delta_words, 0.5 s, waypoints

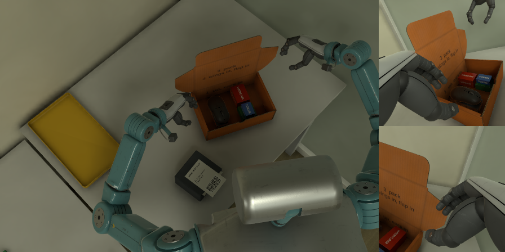R 313 1181 756, -53 84 -7, -42 -19 89, 40, tips 15 19 124, 21 74 126, 4 74 125. L -7 1228 583, 51 86 7, -29 25 -92, 40, tips 15 -19 124, 21 -75 125, 4 -75 125. Base. Camera 2180, -1 92 40, 100 1 0

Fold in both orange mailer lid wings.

R right 10 down 20 away 51 tipnear 12 cw 4 tipleft 10 open 1t500500500i500500500m500500500 L left 69 up 17 away 42 tipnear 10 ccw 33 tipright 21 open 1t500501500i500501500m500500500 B500500500
